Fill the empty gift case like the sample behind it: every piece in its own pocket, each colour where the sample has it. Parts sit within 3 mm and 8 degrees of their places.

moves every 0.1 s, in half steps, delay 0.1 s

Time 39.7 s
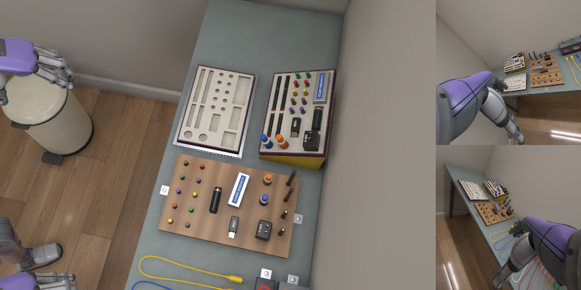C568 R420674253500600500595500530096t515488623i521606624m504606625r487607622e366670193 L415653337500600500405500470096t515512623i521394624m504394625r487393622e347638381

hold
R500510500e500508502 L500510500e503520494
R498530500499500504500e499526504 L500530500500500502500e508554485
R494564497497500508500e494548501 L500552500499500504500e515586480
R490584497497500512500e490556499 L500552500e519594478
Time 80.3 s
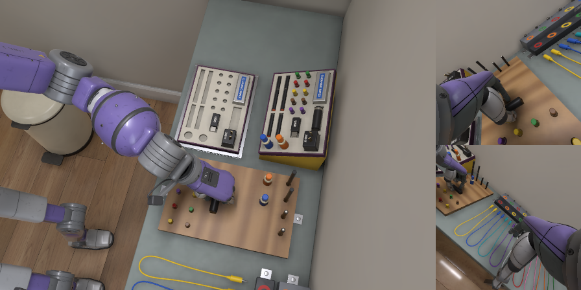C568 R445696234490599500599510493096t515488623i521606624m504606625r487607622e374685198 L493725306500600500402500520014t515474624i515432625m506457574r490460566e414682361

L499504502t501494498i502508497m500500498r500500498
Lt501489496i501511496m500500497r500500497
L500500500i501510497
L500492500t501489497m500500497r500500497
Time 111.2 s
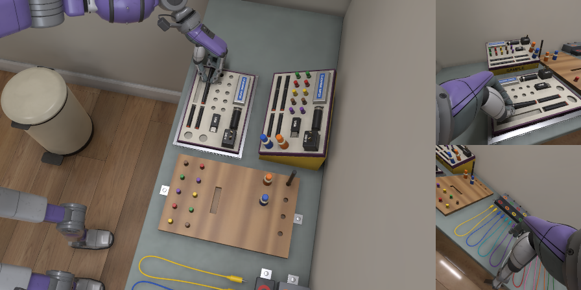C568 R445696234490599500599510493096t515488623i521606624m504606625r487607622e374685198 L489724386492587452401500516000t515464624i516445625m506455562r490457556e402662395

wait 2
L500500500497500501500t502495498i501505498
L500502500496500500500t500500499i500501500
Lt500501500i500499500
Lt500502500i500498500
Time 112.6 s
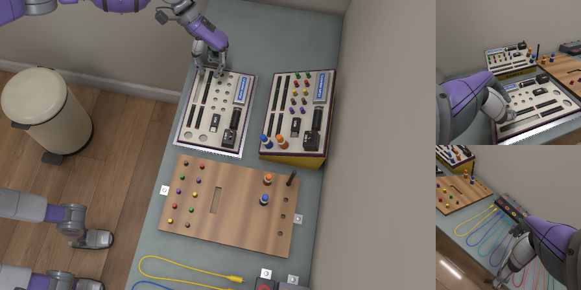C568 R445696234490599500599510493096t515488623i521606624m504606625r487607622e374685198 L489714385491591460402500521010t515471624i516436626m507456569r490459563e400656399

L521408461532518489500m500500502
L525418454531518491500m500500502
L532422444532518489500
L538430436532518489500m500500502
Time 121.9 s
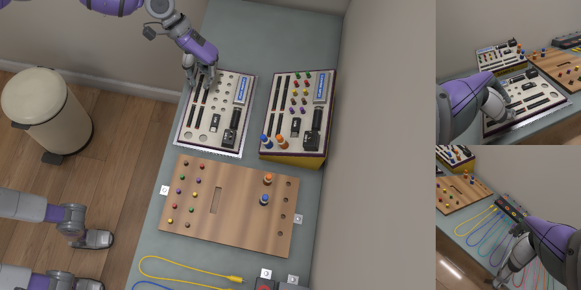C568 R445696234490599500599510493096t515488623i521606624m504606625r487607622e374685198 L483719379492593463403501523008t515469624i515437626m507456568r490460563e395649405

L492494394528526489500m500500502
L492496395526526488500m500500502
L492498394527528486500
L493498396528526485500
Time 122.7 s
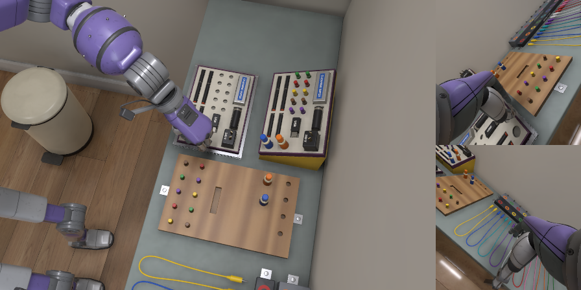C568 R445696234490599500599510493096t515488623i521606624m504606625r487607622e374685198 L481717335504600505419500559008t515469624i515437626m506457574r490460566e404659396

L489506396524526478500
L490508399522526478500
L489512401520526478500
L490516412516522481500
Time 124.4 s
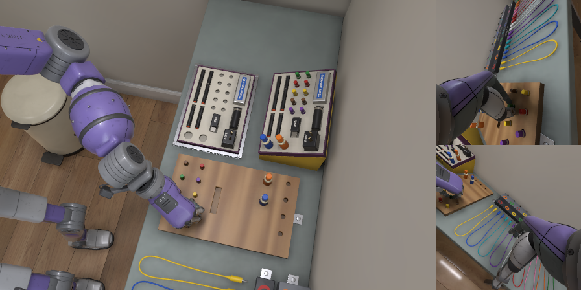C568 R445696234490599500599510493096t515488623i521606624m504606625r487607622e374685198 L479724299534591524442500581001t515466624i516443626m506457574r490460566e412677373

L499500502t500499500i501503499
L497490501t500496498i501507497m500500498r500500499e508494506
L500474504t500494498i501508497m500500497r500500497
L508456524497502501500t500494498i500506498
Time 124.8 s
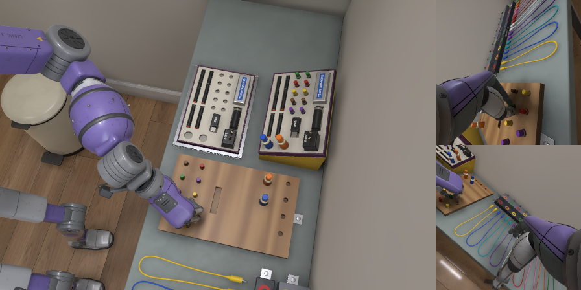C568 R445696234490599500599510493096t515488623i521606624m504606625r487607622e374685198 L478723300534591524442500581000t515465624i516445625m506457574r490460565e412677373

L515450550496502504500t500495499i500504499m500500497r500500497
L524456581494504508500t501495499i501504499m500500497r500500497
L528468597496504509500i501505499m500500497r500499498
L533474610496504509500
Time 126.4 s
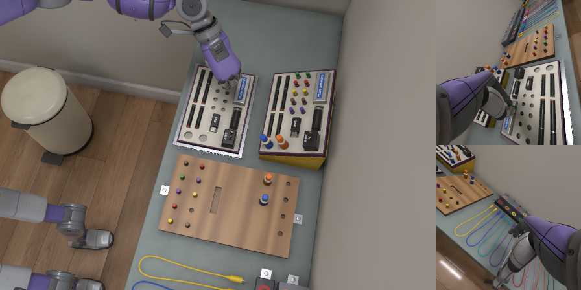C568 R445696234490599500599510493096t515488623i521606624m504606625r487607622e374685198 L500713378515599508452501588000t515465624i516445626m506456566r490458558e411649398

L517538564
L507534535501502503500
L503522513
L501512503t501494498i501506498
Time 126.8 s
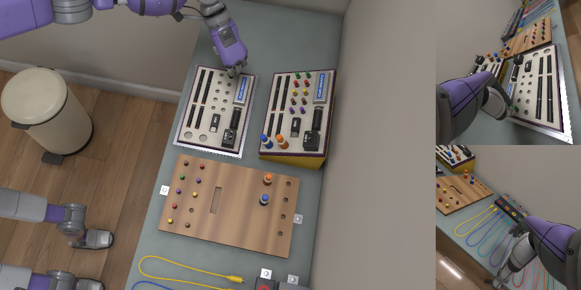C568 R445696234490599500599510493096t515488623i521606624m504606625r487607622e374685198 L503719389512599505454501589000t515465624i516445626m506456565r490458558e421651390

Lt501495498i501505498m500500501r500500501
Lm500500502r500501501
Lr500501502
Lt501495499m500501502
hold
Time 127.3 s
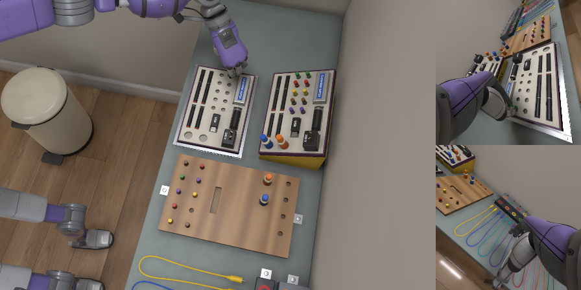C568 R445696234490599500599510493096t515488623i521606624m504606625r487607622e374685198 L503720389512599506454500589000t515465624i516445626m506456566r490458559e422652389

hold
L503504504496498500500
L504510504489496499500
L509510504
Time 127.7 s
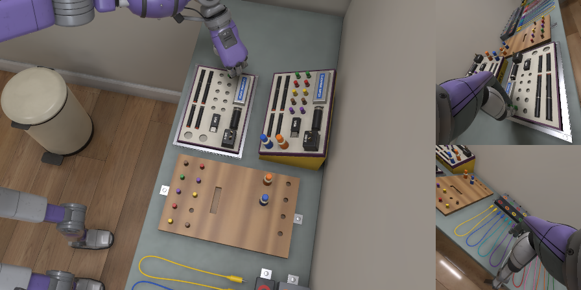C568 R445696234490599500599510493096t515488623i521606624m504606625r487607622e374685198 L503720389512599506454500589000t516465624i516445626m506457568r490459560e423652388

L507506504499498497500
L502504501506500487500
L494504499512500479500
L488504496516500472500e423508556
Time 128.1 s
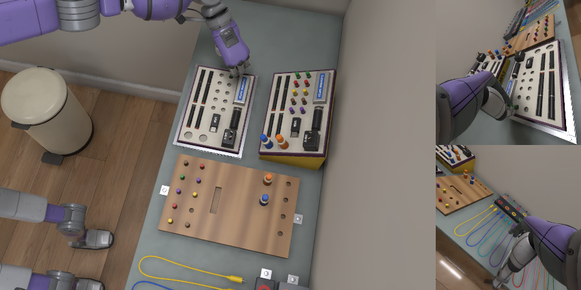C568 R445696234490599501599510493096t515488623i521606624m504606625r487607622e374685198 L504722390516599503452505588000t516465624i516445626m506457568r490459560e423653387

L487504494517500466500e422502553
L488506492514500471500
L494506495508500484500t501494498
L496504498
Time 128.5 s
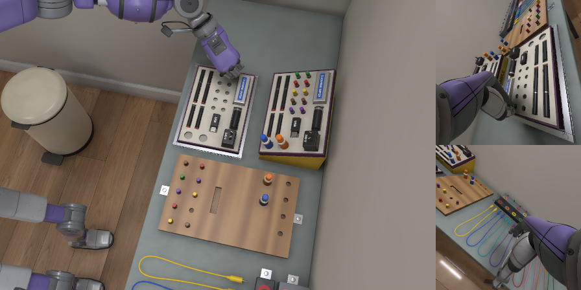C568 R445696234490599501599510493096t515488623i521606624m504606625r487607622e374685198 L503723389535593514453504588000t516465624i516445626m506457568r490459560e409654396

hold
Lt501495499
hold
hold
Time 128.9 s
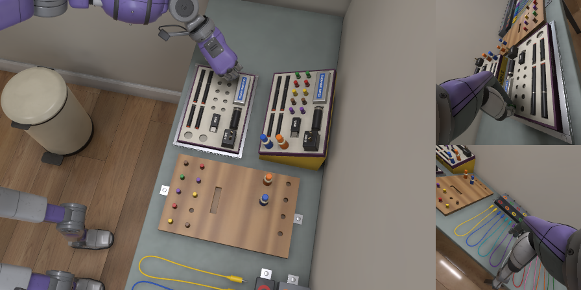C568 R445696234490599500599510493096t515488623i521606624m504606625r487607622e374685198 L502723389537591516453504588000t516465624i516445626m506457568r490459560e407654397

hold
Lt500497499i500503499
L500502500t500499500i500501500
Lt500501500i500499500
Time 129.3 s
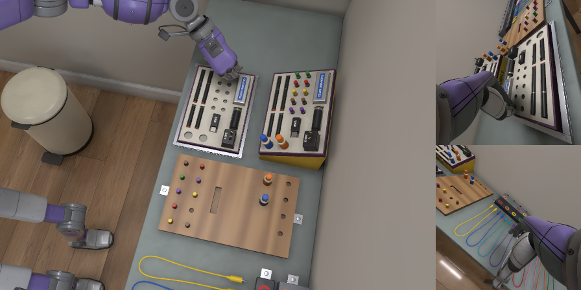C568 R445696234490599500599510493096t515488623i521606624m504606625r487607622e374685198 L502723389537591516453504588000t516465624i516445626m506457568r490459560e407654397

Lt500502500i500498500
Lt500503500i500498500
L500498500t500503500i499497500
L500488500t500504500i499494500m500500502r500501502
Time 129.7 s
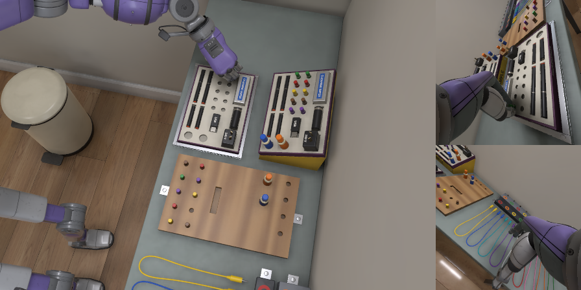C568 R445696234490599500599510493096t515488623i521606624m504606625r487607622e374685198 L502723389537591516453504588002t516467625i516443626m506456568r490459560e407654397

L498476495t499502500m500501503r500501504
L488472470500498500500m500501504r500501504
L473476437500496500500t500499500r500500504
L459484412502496501500t500499500m500500502
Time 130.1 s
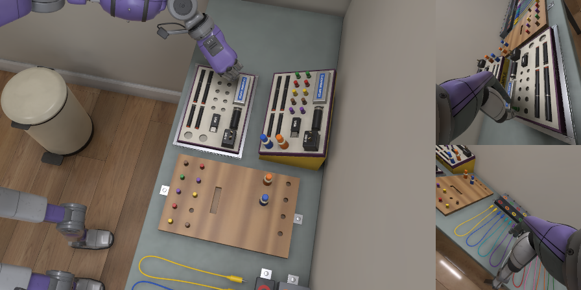C568 R445696234490599500599510493096t515488623i521606624m504606625r487607622e374685198 L502720388537591516453504588007t515470625i515438626m506457570r490460563e406652399

L454488399503494499500m500499502
L451496391502494501500
L452498389500494500500
L453500392500494500500
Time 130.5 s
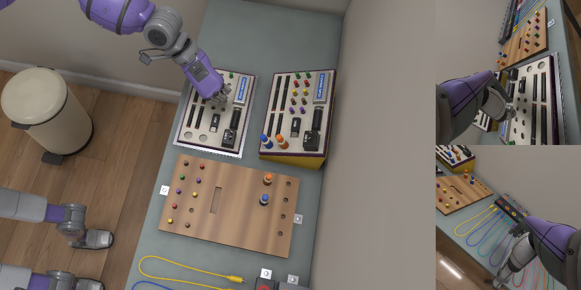C568 R445696234490599500599510493096t515488623i521606624m504606625r487607622e374685198 L494717370537591519450502586007t515469625i515437626m506457573r490460566e400647404

L453502392502494501500
L454502395502494501500
L454504395502494501500
L454508395503492499500
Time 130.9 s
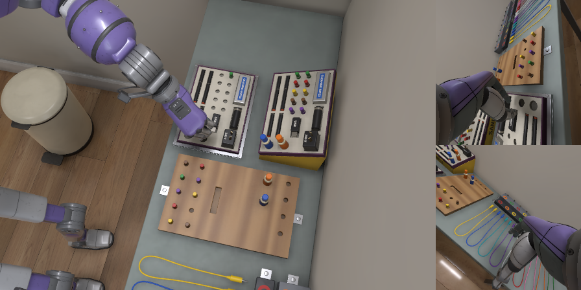C568 R445696234490599500599510493096t515488623i521606624m504606625r487607622e374685198 L483717345535591522446501584008t515469625i515437626m506456574r490460566e399653401

L455512397503492499500
L460518409
L468524429500496500500
L482528460
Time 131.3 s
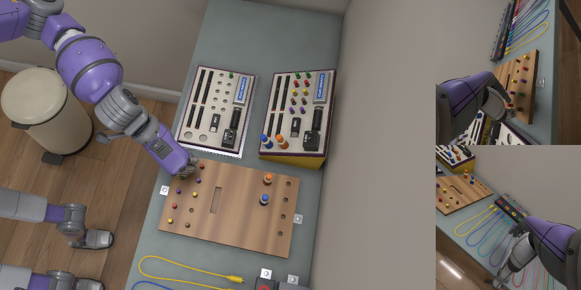C568 R445696234490599500599510493096t515488623i521606624m504606625r487607622e374685198 L475719325535591524442500582008t515469625i515437626m506456574r490460566e399667391

L492528485
L498520499
hold
hold
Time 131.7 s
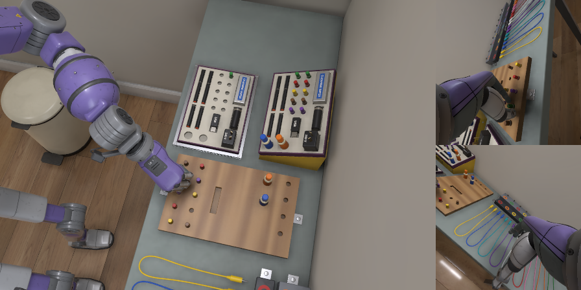C568 R445696234490599500599510493096t515488623i521606624m504606625r487607622e374685198 L472724319534591525441500581008t515469625i515437626m506456574r490460566e398673387

Li500500499
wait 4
L503500499502502501500t500495500i500503501
L505502498
Lt500494500i500504500
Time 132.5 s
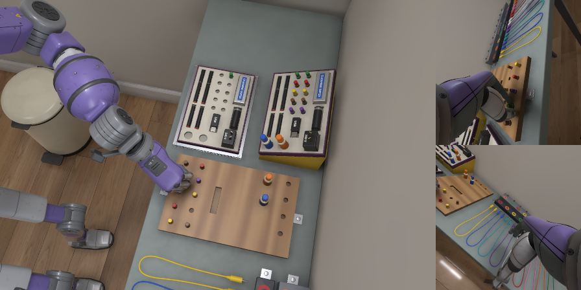C568 R445696234490599500599510493096t515488623i521606624m504606625r487607622e374685198 L472725319534591525442500581006t515468625i515438625m506456574r490460566e399672387

Lt500495500i501506500
Lt500495500i501506500
L499500502t500500499i501506500
L499488502t501495498i501505498e507490508
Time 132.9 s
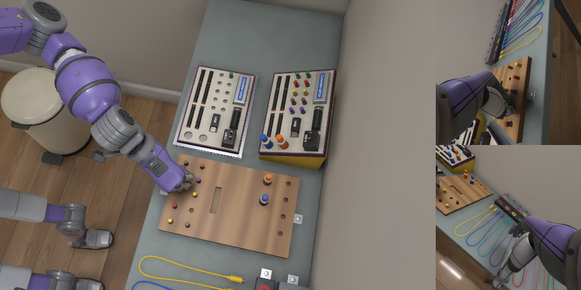C568 R445696234490599500599510493096t515488623i521606624m504606625r487607622e374685198 L473724319534591525442500582000t515463625i516442627m506456574r490460566e399673387

L502474505t501491497i501508496m500500497r500500497
L507456521496500503500t501492498i501504498
L516450544496500504500t500494499m500500497
L526456569494500508500m500500497r500500497
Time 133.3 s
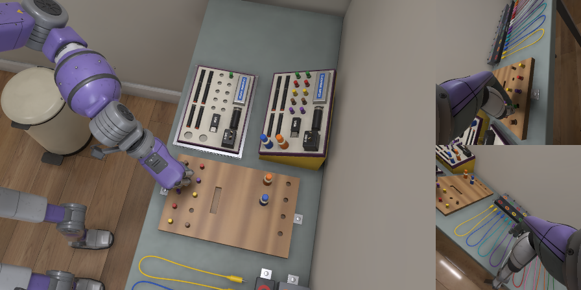C568 R445696234490599500599510493096t515488623i521606624m504606625r487607622e374685198 L473720321534591524442500581000t515462624i516443626m506456572r490460564e401669389

L534464588494500508500t500496499m500500497r500499498
L535474600493500510500
L536482603493500510500
L536488603493500510500
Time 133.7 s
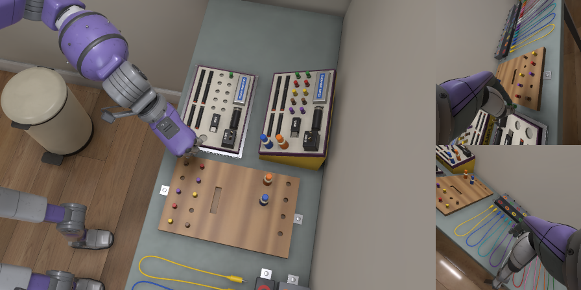C568 R445696234490599501599510493096t515488623i521606624m504606625r487607622e374685198 L479712337529594520442500582000t515462625i516442626m506456569r490459561e400656399

L537492601493500510500
L537496601493500510500
L537500601493500510500t501495498r500500499
L537504601495500511500t502494498i500506498m500500499
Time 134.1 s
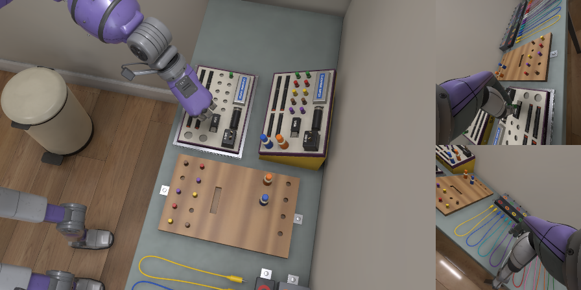C568 R445696234490599501599510493096t515488623i521606624m504606625r487607622e374685198 L486710358522596516442500582000t515462625i516442626m506456568r490459561e400646405

L537508601495500511500t502492498i501508498m500500498r500500498
L535514600493500510500t502492498i501509497
L534520593494500508500m500500498r500499498
L528532579496500507500m500500498
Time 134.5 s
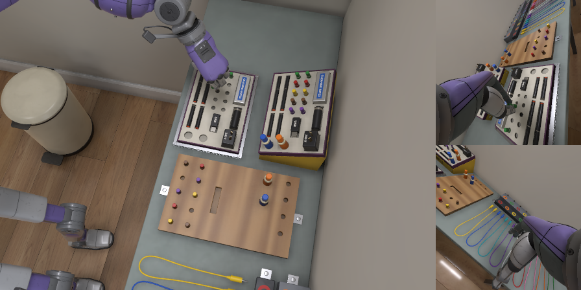C568 R445696234490599500599510493096t515488623i521606624m504606625r487607622e374685198 L493712378515598511442500582000t516462625i516443626m506456567r490459559e403647403

L520538554497500505500
L510534529
L504522511
L499512502t501494498i501506498
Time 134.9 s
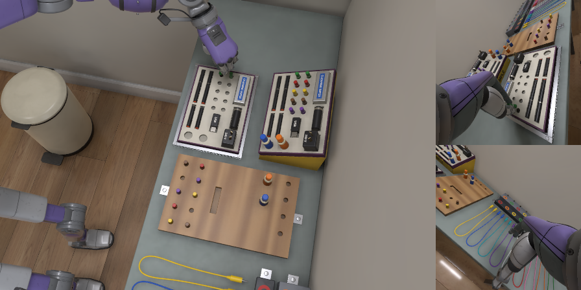C568 R445696234490599500599510493096t515488623i521606624m504606625r487607622e374685198 L497719390511599507442500582000t516462625i516443626m507456565r490458558e411652397

Lt500495499i500505499m500500501r500500501
Lm500500502r500501501
Li501505498r500501502
Li501506498m500500502
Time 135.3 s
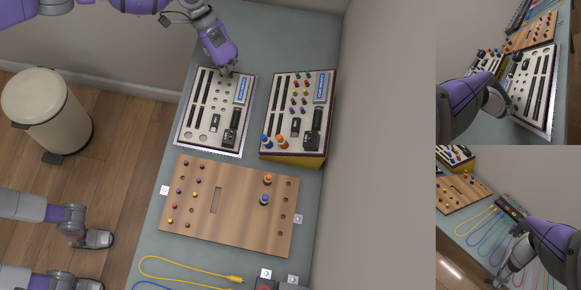C568 R445696234490599500599510493096t515488623i521606624m504606625r487607622e374685198 L497720391511599508442500582000t515462625i516442626m507456566r490458559e411652396

hold
hold
L500504504496498496500
L498510508491496491500
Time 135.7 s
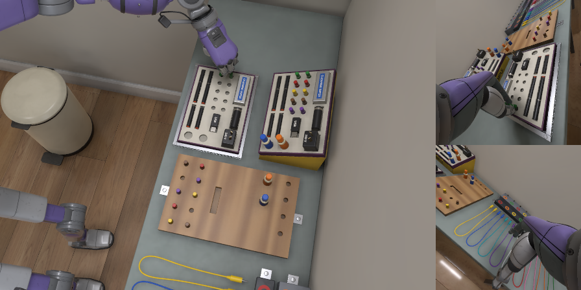C568 R445696234490599500599510493096t515488623i521606624m504606625r487607622e374685198 L497720391511599508442500582000t515463625i516443626m507456568r490459560e411652396

L502510510490496493500
L504506506498498495500
L502502501510500485500
L494504495520500474500
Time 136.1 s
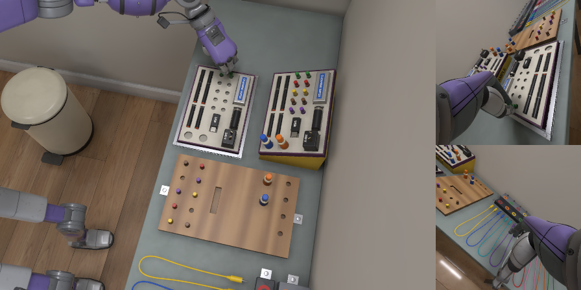C568 R445696234490599500599510493096t515488623i521606624m504606625r487607622e374685198 L498722392517598505441506580000t515463625i516443626m507456568r490459560e410654396

L488506492523500467500
L488506492522500469500
L492506494514500480500
L496506496
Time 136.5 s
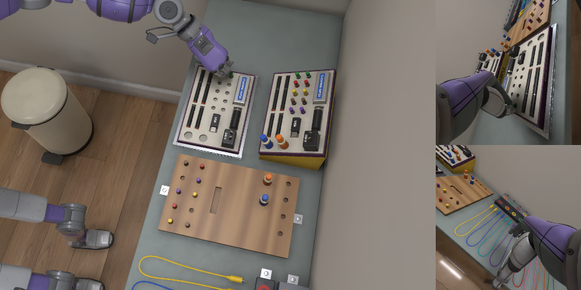C568 R444696234490599501599510493096t515488623i521606624m504606625r487607622e374685198 L496723391537591520442506581000t515463625i516443626m507456568r490459560e399653401

hold
hold
hold
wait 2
Lt500497499i500503499
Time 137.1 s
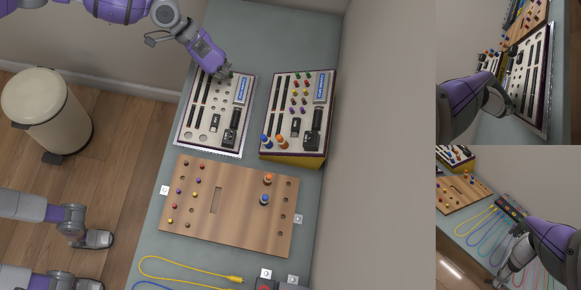C568 R445696234490599500599510493096t515488623i521606624m504606625r487607622e374685198 L496723391538590521442506581000t515463625i516443626m507456568r490459560e398653402

L500502500t500499500i500499500
Lt500501500
Lt500502500i500498500
Lt500503500i500498500
L500498500t500503500i499497500
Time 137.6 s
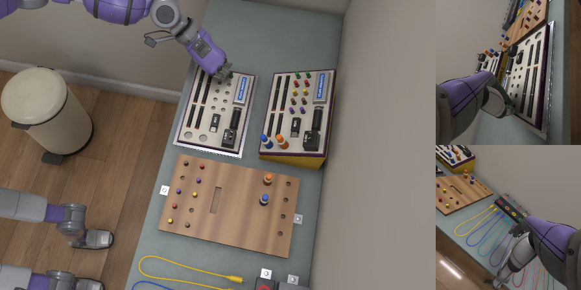C568 R445696234490599500599510493096t515488623i521606624m504606625r487607622e374685198 L496723391538590521442506581001t515464625i516441626m507456568r490459560e398653402

L500488500t500506500i499495500m500500502r500501502e501484507
L500474496t500504499i499497499r500501504
L495466475m500500502r500501505
L489468445502500501500m500500502
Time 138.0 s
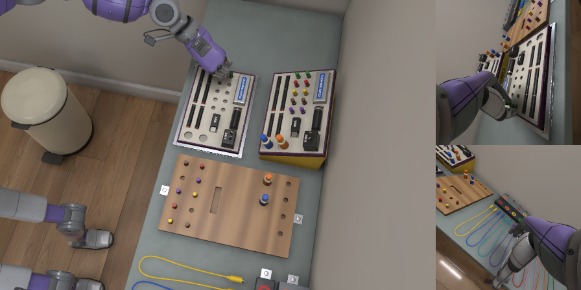C568 R445696234490599500599510493096t515488623i521606624m504606625r487607622e374685198 L496721391538590521442506581007t515469625i515437626m507456569r490460562e398650403

L485472421m500500502
L482480406502500501500m500500502r500500501
L480490396501500503500m499500502
L479494394501500503500
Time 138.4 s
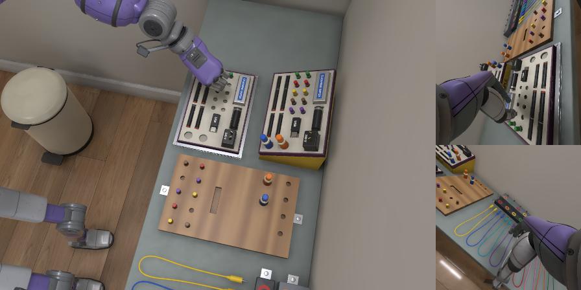C568 R445696234490599500599510493096t515488623i521606624m504606625r487607622e374685198 L493715377537590522442504581008t515470624i515437625m507456572r490460565e397646405

L481498399501500503500m500500502
L480502396
L481504395501500503500
L480506396
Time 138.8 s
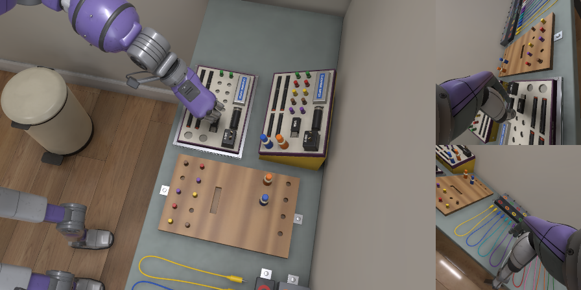C568 R445696234490599500599510493096t515488623i521606624m504606625r487607622e374685198 L489715355536591523442502581008t515470624i515437625m506456574r490460566e398652402

L480512396504500502500
L482520402
L484528416
L489534441
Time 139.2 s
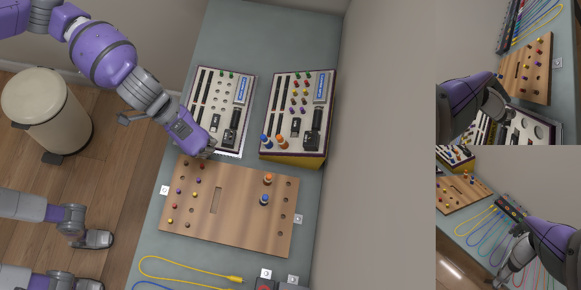C568 R445696234490599500599510493096t515488623i521606624m504606625r487607622e374685198 L486717334535591524442500581008t515470624i515437625m507456574r490460566e402665393

L493534470
L497530487
L500518500
hold
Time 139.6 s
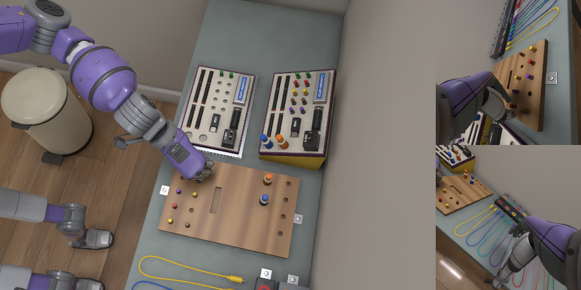C568 R445696234490599500599510493096t515488623i521606624m504606625r487607622e374685198 L484723326535590525442500581008t515470624i515437625m507456574r490460566e402671386

hold
hold
hold
L500502500501500503500t500496500i500504500
hold
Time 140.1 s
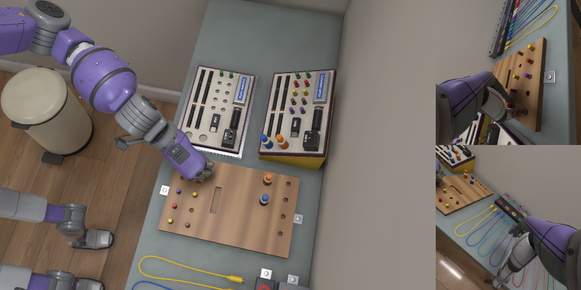C568 R445696234490599500599510493096t515488623i521606624m504606625r487607622e374685198 L484724326535591524442500581008t515470624i515437625m507456574r490460566e402671386

L501502498t500496500
Lt500496500i501504500
Lt500496500i501504500
L499500502t500496500i501505500
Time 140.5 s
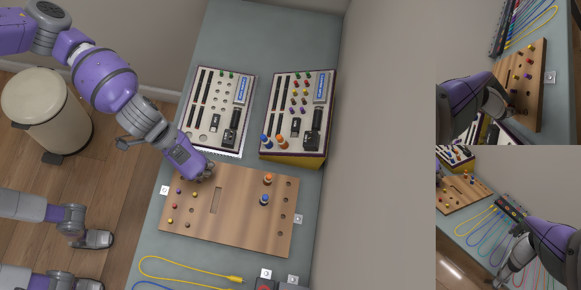C568 R445696234490599500599510493096t515488623i521606624m504606625r487607622e374685198 L484725326534591525442500581001t515465624i516440626m507456574r490460566e403672386

L499488502t500496500i501506500
L502474505t500499499i500503499
L513462529496500503500t501494498i501506498m500500498r500500499
L521464557494500508500t500496498i500504498m500500497r500500497
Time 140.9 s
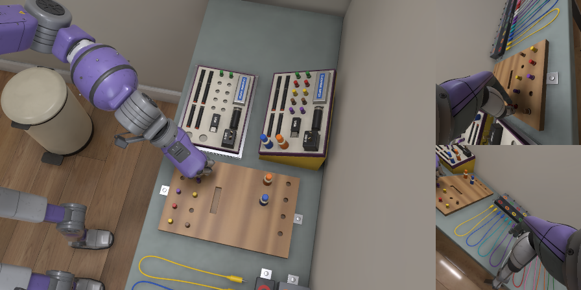C568 R445696234490599500599510493096t515488623i521606624m504606625r487607622e374685198 L484721327534591525442499581000t515464625i516443626m507456574r490460566e403671387

L527472585492500512500t501494499i501504499
L532480598491500513500m500500497r500500497
L535486605491500513500m500500497r500499498
L534490606491500513500
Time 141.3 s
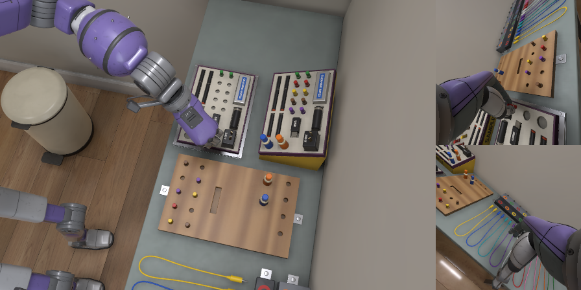C568 R445696234490599500599510493096t515488623i521606624m504606625r487607622e374685198 L490716344526595519442499581000t515463625i516442626m507456571r490460562e404660395

L535494609491500513500
L536498607491500513500t500495498i500507498m500500499r500500499
L536502607491500513500t500494498m500500498r500500498
L534506602492500512500t500493498i501508498r500499498
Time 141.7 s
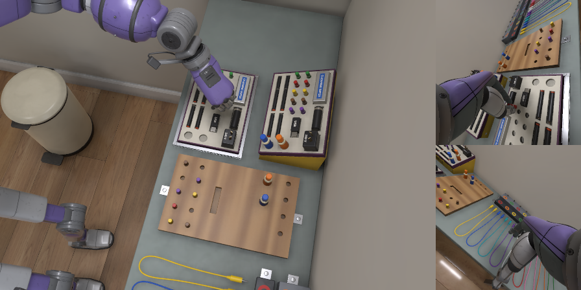C568 R445696234490599500599510493096t515488623i521606624m504606625r487607622e374685198 L496715366517598513442499581000t515463624i516443626m507456568r490459561e406653399

L530514588493500510500t501492497i502509497m500500498r500499498
L523520571495500506500m500500498r500499498
L511520541498500504500i501508497m500500498
L504518515t501492498
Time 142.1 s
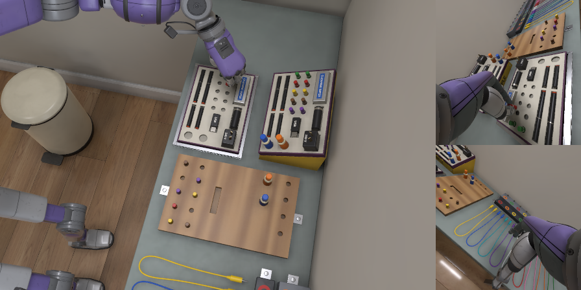C568 R445696234490599500599510493096t515488623i521606624m504606625r487607622e374685198 L501718383511599508442500582000t515463624i517444626m507456566r490458558e413654394

L500510500t501493498i500506498
Lt501495499i500504499
Lm500500502r500501501
Lt501494499r500501502
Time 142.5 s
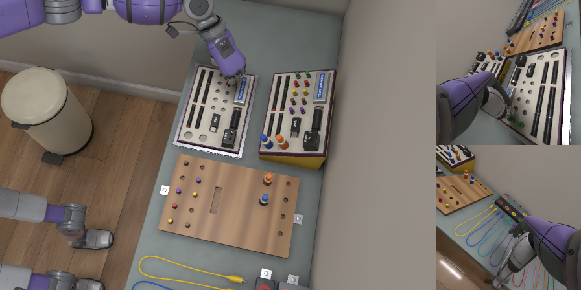C568 R445696234490599500599510493096t515488623i521606624m504606625r487607622e374685198 L501720383511599508442500582000t515463624i516443626m507456565r490458558e414655393

Li501505498
hold
hold
L498502504487496494500
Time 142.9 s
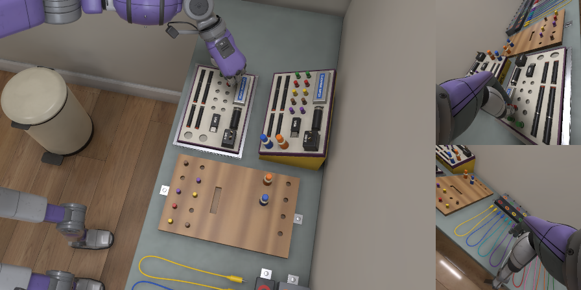C568 R445696234490599500599510493096t515488623i521606624m504606625r487607622e374685198 L501720383511599509442499582000t515463625i516443626m507456567r490459560e414655393

L496502507478494489500
L498508508482494491500
L503510504
L507510504
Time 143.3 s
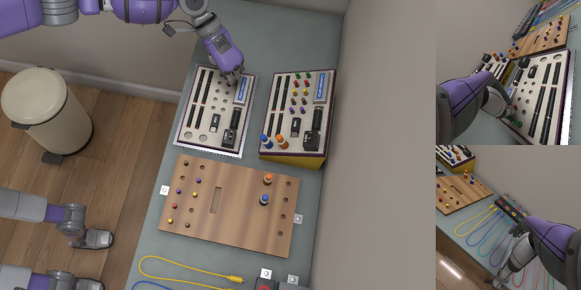C568 R445696234490599500599510493096t515488623i521606624m504606625r487607622e374685198 L501720384516599499440510579000t515463625i516443626m507456567r490459560e412657393

L507506504501500498500
L502504501511500487500
L493506496520500474500
L487506494525500468500
